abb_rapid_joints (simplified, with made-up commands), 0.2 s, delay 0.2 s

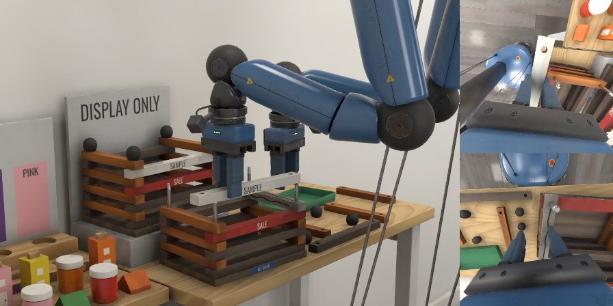R joints -39 2 103 0 -105 31, 363 14 953, 0 -1 -100, -15 99 -1, 46. L joints 21 -22 133 0 -112 -116, 277 290 1001, 0 0 -100, 100 -10 0, 23. Torso joints 830. Base. Camera -595 1233 1323, 66 -72 -19, -74 -68 -1
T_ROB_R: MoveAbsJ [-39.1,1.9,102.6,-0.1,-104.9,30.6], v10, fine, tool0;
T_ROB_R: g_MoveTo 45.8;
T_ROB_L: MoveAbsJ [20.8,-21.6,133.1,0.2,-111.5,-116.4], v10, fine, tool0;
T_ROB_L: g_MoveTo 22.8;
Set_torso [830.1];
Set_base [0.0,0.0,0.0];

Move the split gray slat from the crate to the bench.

T_ROB_R: MoveAbsJ [-40.5,5.0,99.0,0.2,-104.3,45.9], v80, fine, tool0;
T_ROB_L: MoveAbsJ [20.8,-21.6,133.1,0.3,-111.6,-116.4], v10, fine, tool0;
T_ROB_L: g_MoveTo 0.0;
Set_base [0.0,-0.1,0.0];
